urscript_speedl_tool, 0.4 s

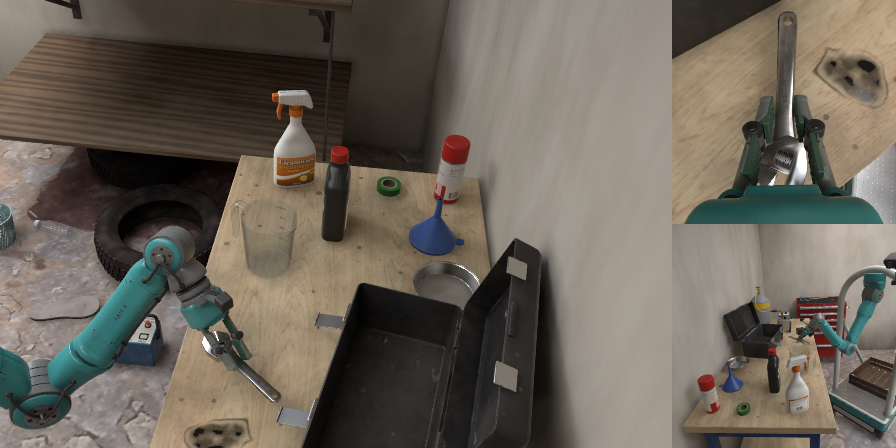R -118 1021 781, 53 74 -42, -66 5 -75, 21. Camera 1097, 4 66 75, 100 -6 0

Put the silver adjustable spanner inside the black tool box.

speedl(in_tool([0.043, 0.014, -0.108, 0.29, 0.19, -0.17]), a=5)
rq_move(255)
